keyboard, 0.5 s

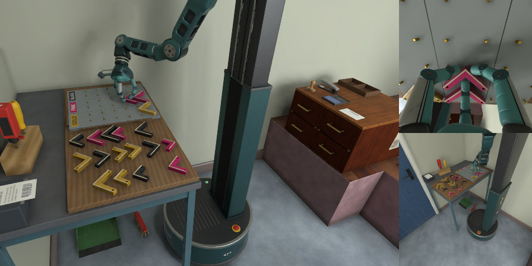R -318 577 1156, 4 100 -2, 10 2 100, 27, tips 0 -22 153, 18 10 152, -20 11 152. Base. Camera 1487, 4 55 84, 100 -6 0

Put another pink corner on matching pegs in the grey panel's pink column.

> a5 r19 s28 z4 middle 2 -1 0
